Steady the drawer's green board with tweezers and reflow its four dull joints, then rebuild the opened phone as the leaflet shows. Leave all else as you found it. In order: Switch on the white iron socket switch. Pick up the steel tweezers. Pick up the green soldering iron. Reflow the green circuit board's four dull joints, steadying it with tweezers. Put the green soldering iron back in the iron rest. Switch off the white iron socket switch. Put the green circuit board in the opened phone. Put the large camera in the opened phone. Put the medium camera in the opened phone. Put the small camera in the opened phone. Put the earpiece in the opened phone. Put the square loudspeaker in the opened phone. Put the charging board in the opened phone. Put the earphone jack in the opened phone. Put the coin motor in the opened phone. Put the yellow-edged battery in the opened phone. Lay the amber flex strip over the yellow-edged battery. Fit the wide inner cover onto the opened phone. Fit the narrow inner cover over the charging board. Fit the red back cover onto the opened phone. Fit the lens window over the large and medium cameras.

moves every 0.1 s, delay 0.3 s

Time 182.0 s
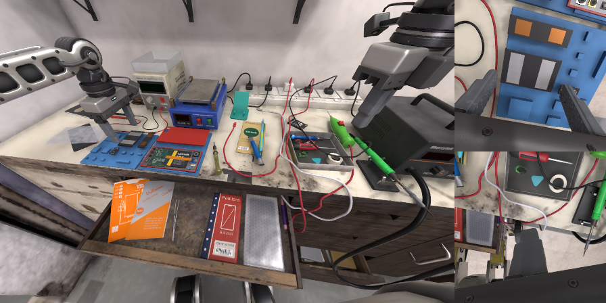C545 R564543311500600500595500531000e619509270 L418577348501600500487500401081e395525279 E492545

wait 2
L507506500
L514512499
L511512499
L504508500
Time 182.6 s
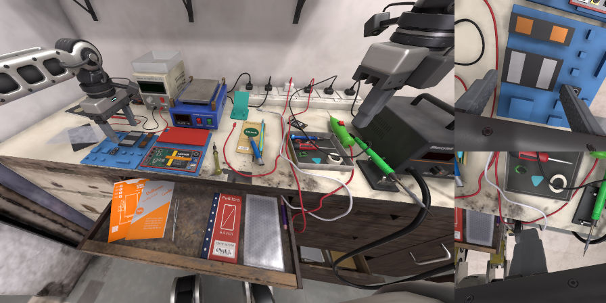C545 R564543311500600500595500531000e619509270 L417577348500600500487500401081e395526279 E492545

L500505500
L500503500
hold
L500501500500500500493
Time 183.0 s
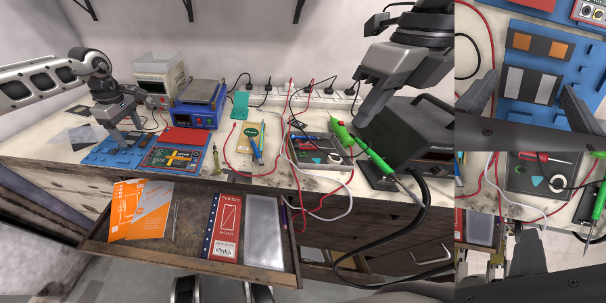C545 R564543311500600500595500531000e619509270 L421581347500600500487500401081e396528280 E492545

hold
hold
L500500500
L500500500500500500497
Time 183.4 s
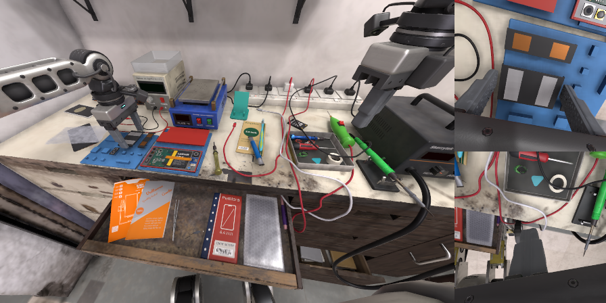C545 R564543311500600500595500531000e619509270 L421582347500600500487500401076e396528280 E492545

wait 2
L501497499
L504494497
L514492490
L526492483
L536493476
L543497471
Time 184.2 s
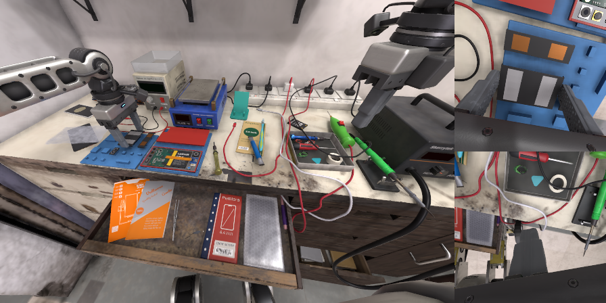C545 R564543311500600500595500531000e619509270 L422581347500600500487500401076e396527280 E492545

L545501470
L543503472
L534505478
L522506485
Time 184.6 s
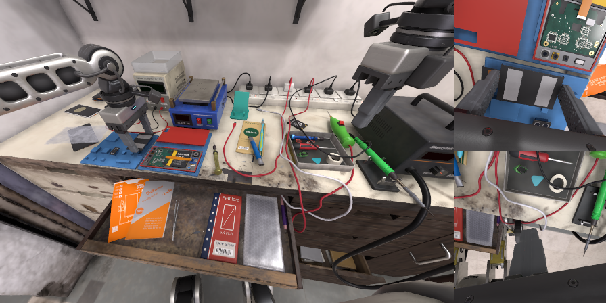C545 R564543311500600500595500531000e619509270 L437578337500600500487500401076e394526278 E492545

L511506492
hold
L500502500
hold
